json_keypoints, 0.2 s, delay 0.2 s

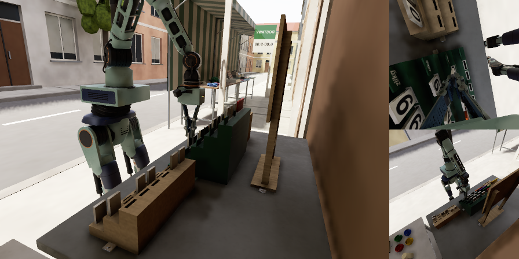R 448 -89 154, 1 0 -100, -100 5 -1, 6. Base. Camera 763 -888 422, -33 90 -29, 93 36 4
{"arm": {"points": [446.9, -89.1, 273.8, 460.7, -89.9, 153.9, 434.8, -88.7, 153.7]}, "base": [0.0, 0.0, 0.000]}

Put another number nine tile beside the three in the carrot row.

{"arm": {"points": [446.7, -89.1, 258.0, 457.6, -89.6, 138.1, 437.5, -89.0, 138.0]}, "base": [-0.1, 0.0, 0.000]}
